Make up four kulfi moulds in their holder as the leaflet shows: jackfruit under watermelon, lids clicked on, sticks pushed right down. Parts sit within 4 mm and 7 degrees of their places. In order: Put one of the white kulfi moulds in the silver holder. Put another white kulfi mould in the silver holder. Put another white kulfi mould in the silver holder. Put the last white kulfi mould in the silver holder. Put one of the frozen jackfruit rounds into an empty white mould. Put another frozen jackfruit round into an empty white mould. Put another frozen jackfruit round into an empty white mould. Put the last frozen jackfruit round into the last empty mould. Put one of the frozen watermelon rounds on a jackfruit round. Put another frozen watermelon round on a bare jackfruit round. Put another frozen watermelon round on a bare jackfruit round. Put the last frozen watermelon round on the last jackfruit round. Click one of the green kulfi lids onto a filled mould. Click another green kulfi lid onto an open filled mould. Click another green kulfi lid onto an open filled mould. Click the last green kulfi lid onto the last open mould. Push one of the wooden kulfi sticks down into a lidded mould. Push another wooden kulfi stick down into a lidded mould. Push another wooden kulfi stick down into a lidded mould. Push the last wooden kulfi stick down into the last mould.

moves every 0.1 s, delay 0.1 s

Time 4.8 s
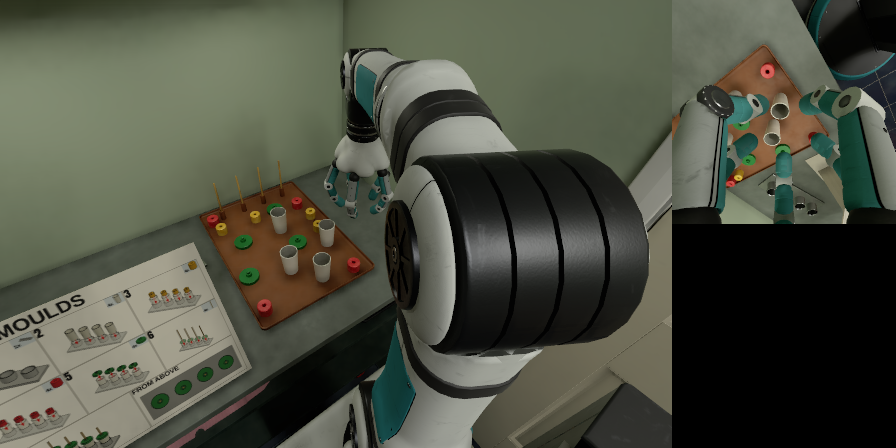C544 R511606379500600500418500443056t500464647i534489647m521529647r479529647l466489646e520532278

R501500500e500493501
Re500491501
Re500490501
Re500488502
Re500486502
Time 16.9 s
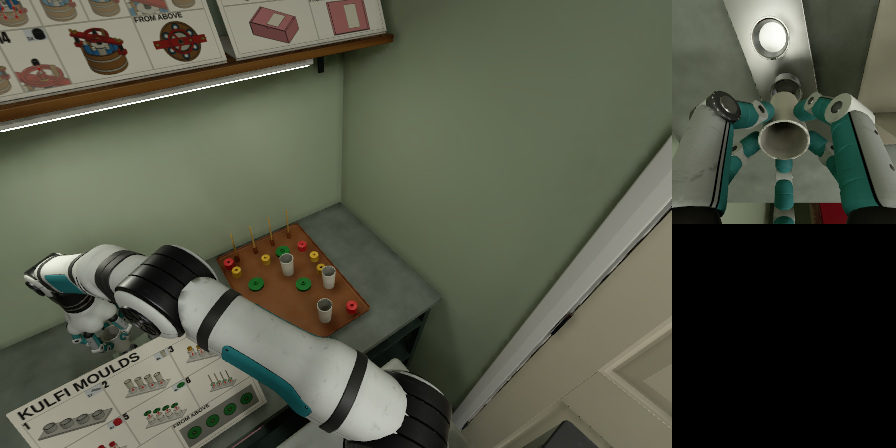C544 R356694350498600501463500407040t500472646i527491647m517523647r484523647l473492646e444591312

R503516499
R502520500
R502523500
R502521500
R502515499
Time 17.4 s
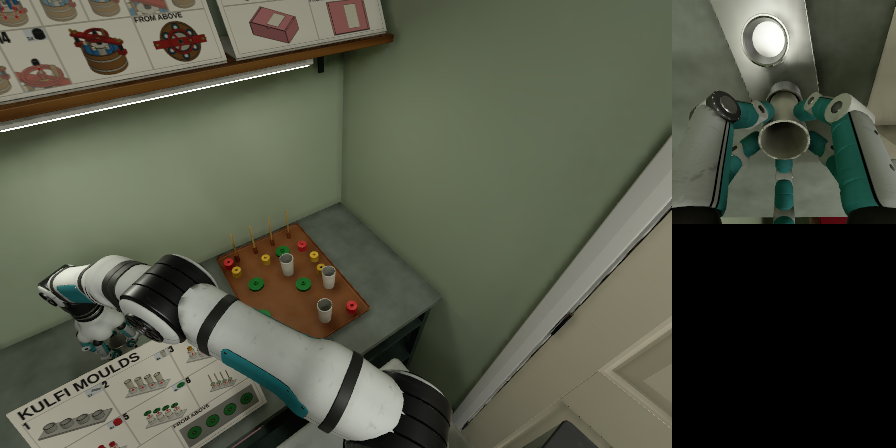C544 R356705350498600500464499407040t500472646i527491647m517523647r484523647l473492646e442598313

R502509500500500500500t500502499i497501498m498496498r502496498l504502498
R502504500t500501500i499501500m499499500r501499500l501501500
Rt500499500i501500500m500501500r500501500l499500500
hold
Rt500499500m501501500r499501500l499500500
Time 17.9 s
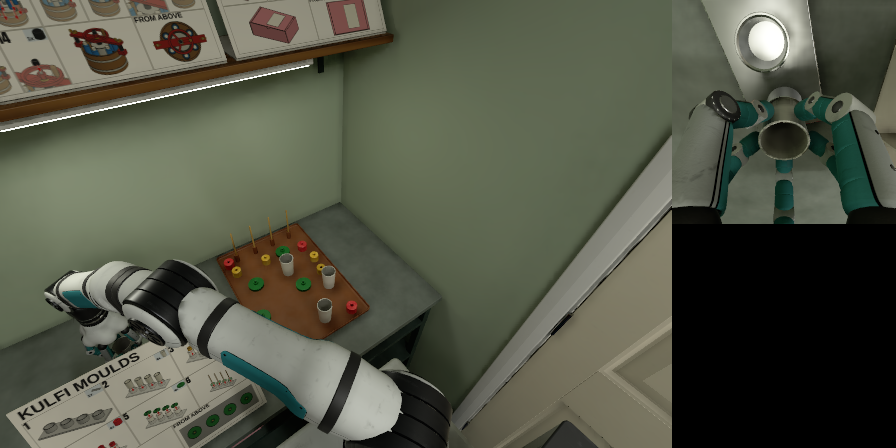C544 R356708350499600500464499407042t500471646i528491647m517524647r483524647l472491647e442600313

Rt500499500i501499500l499500500
Rt500497500i503499500m502502500r498502500l497499500
R501498499t500494500i506498500m504505500r496505500l494498500
Rl495498500
Rm502503500
hold
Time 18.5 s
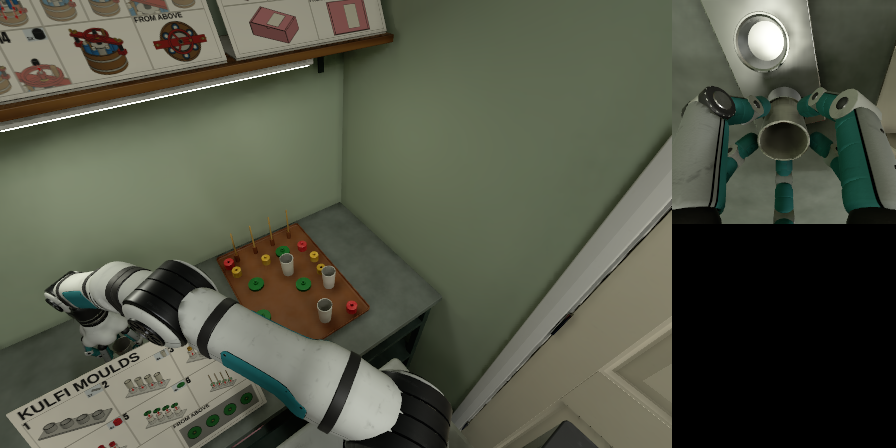C544 R356708349499600500463500407054t500465647i533489647m521528647r479528647l467490647e442600313

hold
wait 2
R502492500
R503485501
R508479505500501500500
R516476510500503500500
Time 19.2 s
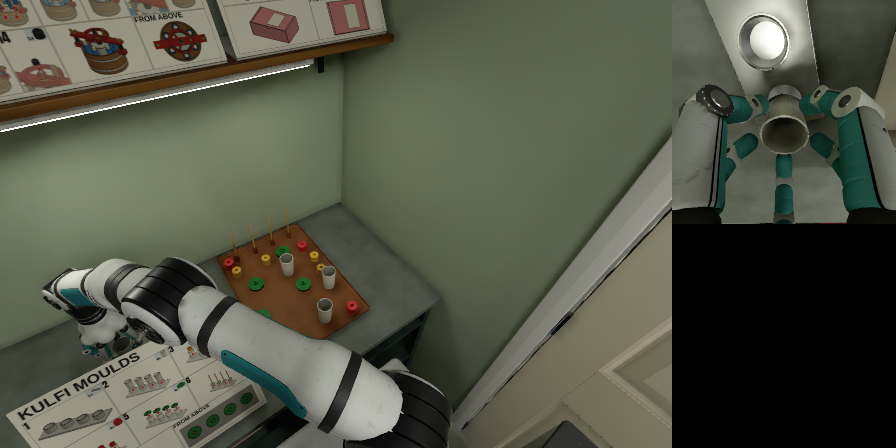C544 R357704350498600500463500407055t500464647i534489647m521529647r479529647l466489647e443595313

R526476519500504500500
R535479525499505500500
R540485529499507500500
R541490530500508499500
R542495530500508499500
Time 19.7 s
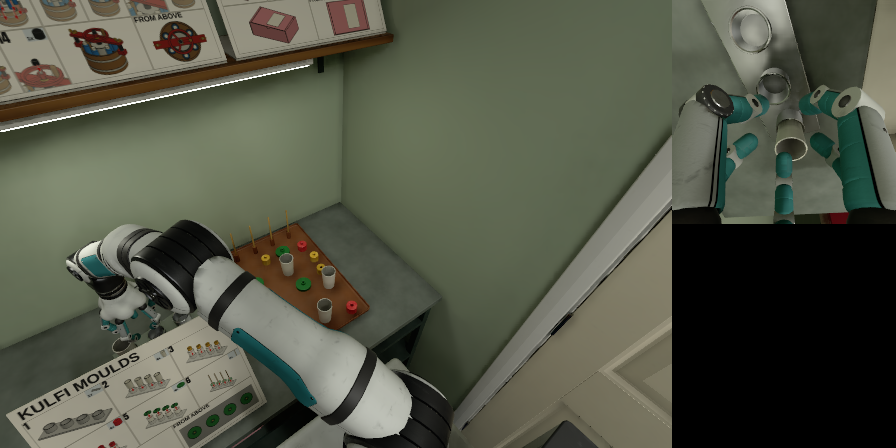C544 R373694362498600499454499411056t500464647i534489647m521529647r479529647l466489647e453580319

R542497531500507499500
R542498531500508500500
R542498530500508500500
R542498530500508499500
R542499531500508499500
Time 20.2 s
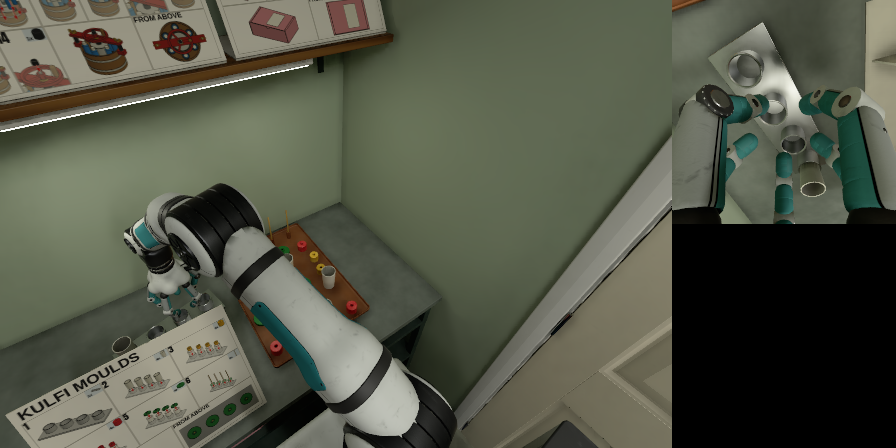C544 R393693378498600499442499418056t500464647i534489647m521529647r479529647l466489647e461574325

R542500531500508499500
R542499530500508500500
R542498530501508500500
R542499531501508499500
R542500531500508499500
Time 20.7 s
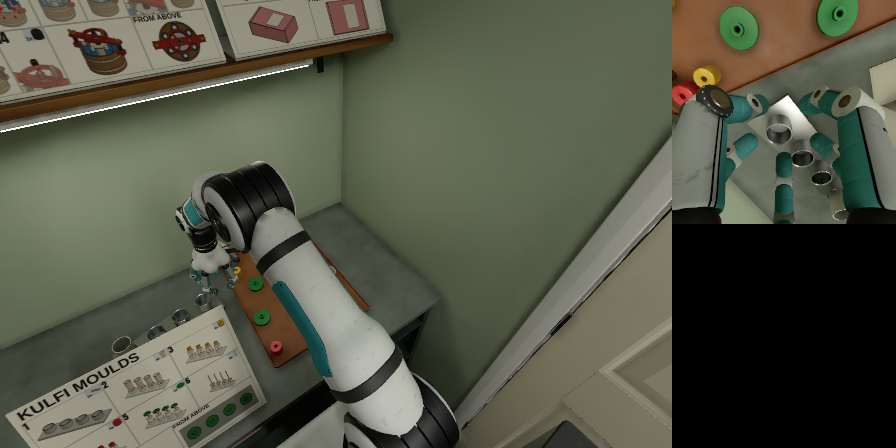C544 R416693394499600500431499428056t500464647i534489647m521529647r479529647l466489647e472570333

R542502531500508500500
R542503530500508500500
R542504530500508499500
R541505530500508499500
R541507530500507500500
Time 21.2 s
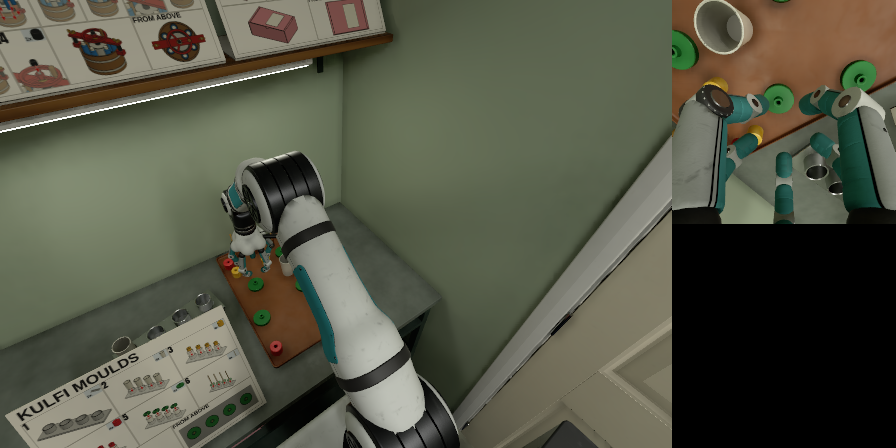C544 R440695413500600499419499441056t500464647i534489647m521529647r479529647l466489647e483573344

R538509528500507500500
R533510524501506500500
R522511515501504500500
R511511506
R503506501
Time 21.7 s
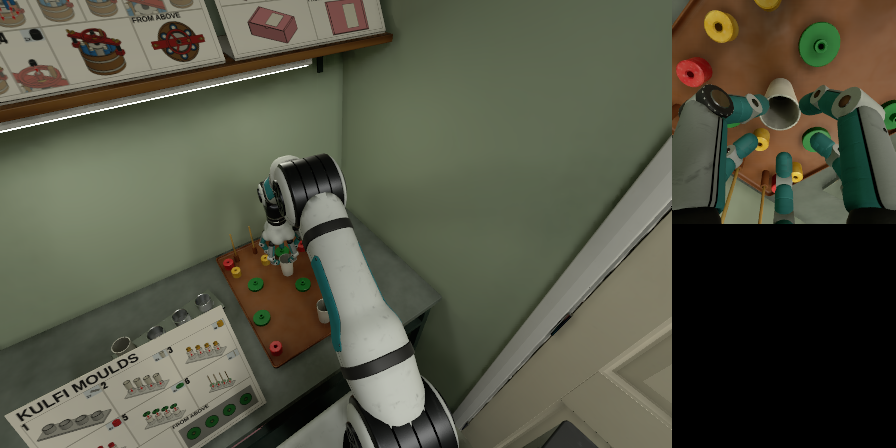C544 R456701425499600499414499449056t500464647i534489647m521529647r479529647l466489647e489578350

hold
hold
hold
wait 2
R501506500
R501513500500500499500
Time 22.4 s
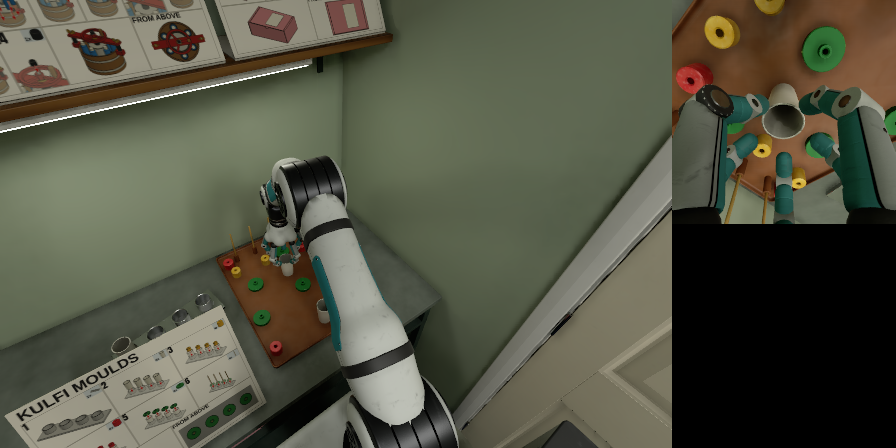C544 R457703426500600500414499449056t500464647i534489647m521529647r479529647l466489647e489579351

R501516500
R501514499
R501508499
hold
hold
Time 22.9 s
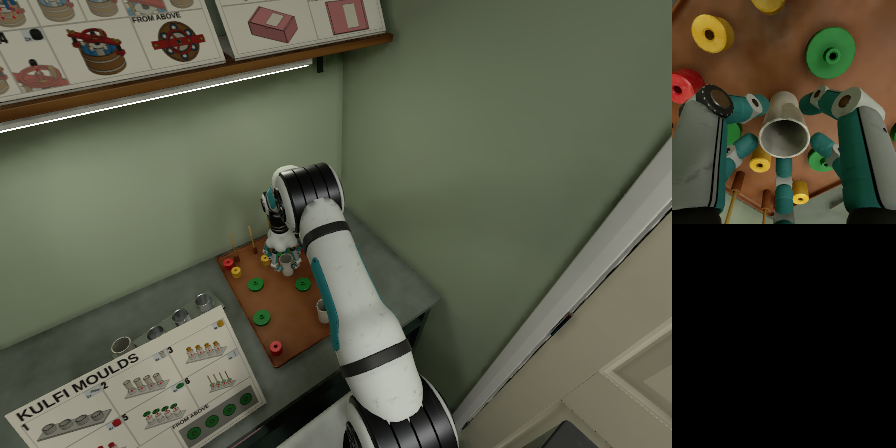C544 R457709426501600499414500449056t500464647i534489647m521529647r479529647l466489647e488583352

Rt500502500i498501500m498498500r502498500l502500500
Rt500505500i495502500m497496500r504495500l505501500
Rt500508500i492503500m497496500l508502500
Rt500505500i495501500m497495500r503495500l505502500
Rt500505500i495501500m497495500r503495500l505502500
Rt500501499i498500499m499499499r501498499l501501499
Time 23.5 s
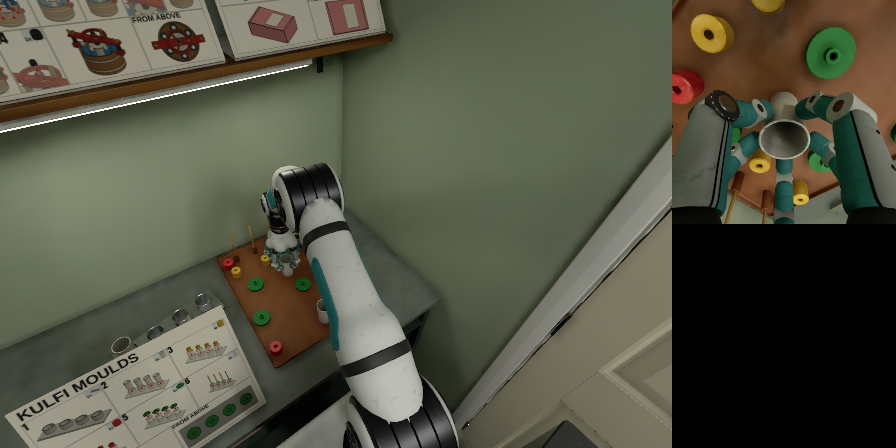C544 R457709426501600499414500449043t500471647i528491647m518524647r482524647l472491647e488583352

Rt500504498i494502497m496496497r504495497l506502497
Rm496495497
hold
Rm497496498
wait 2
R501492499
R500484499
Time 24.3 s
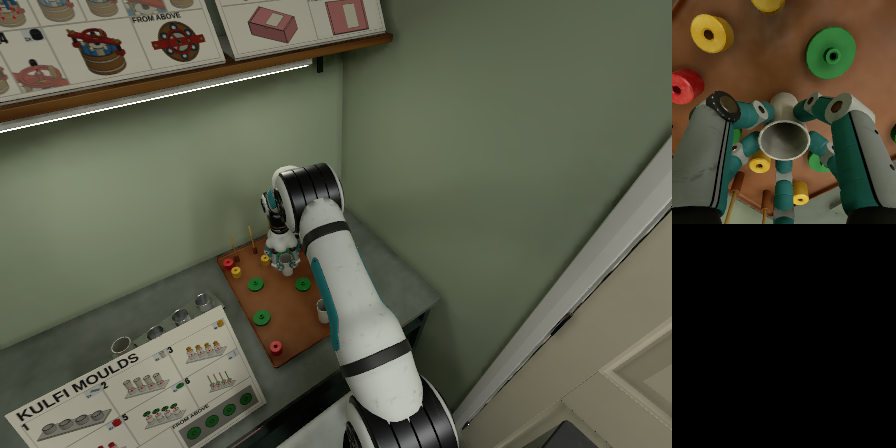C544 R457709425501600499414500449040t500472646i526491646m517523646r483523646l473491646e488582352

R498478497
R493476494
R480477485500498500500
R468480477500497500500
R461484471500497500500
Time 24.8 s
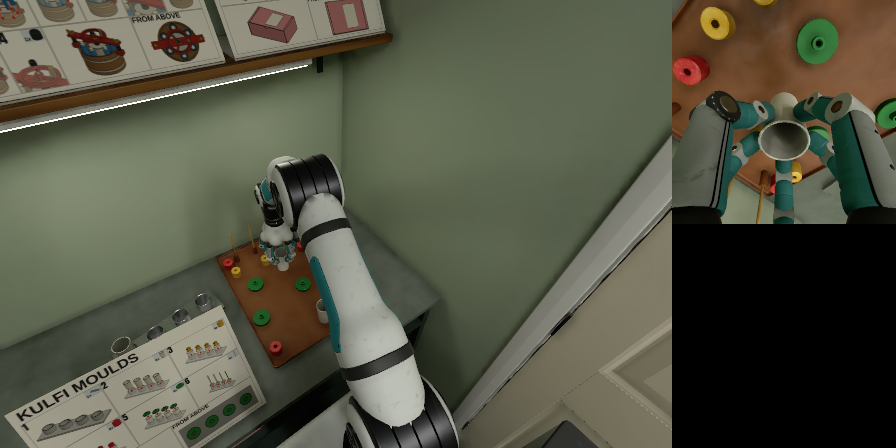C544 R452699422500600500414500448040t500472646i526491646m517523646r483523646l473491646e487576348

R459486470500496500500
R458488469500496501500
R458491469500496501500
R457494469500496500500
R457497469500496500500
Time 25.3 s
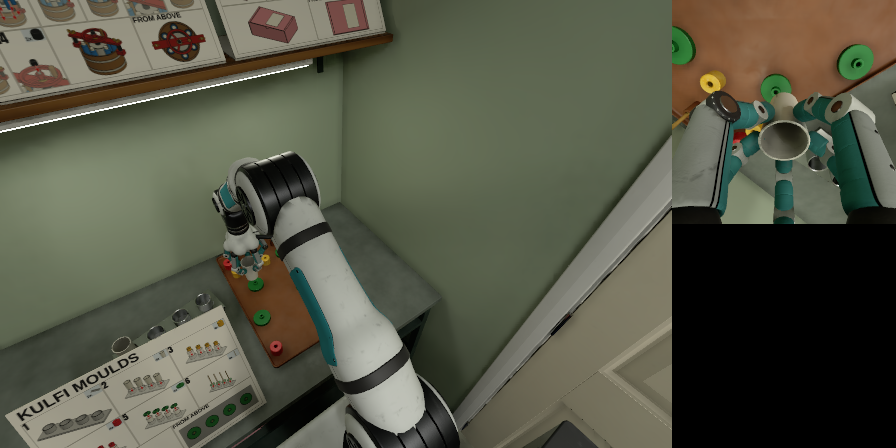C544 R427692405500600500419501442040t500472646i526491646m517523646r483523646l474491646e476570337

R458498469500497501500
R458498469499497501500
R458498469499496501500
R458499469500496500500
R457499469500496500500
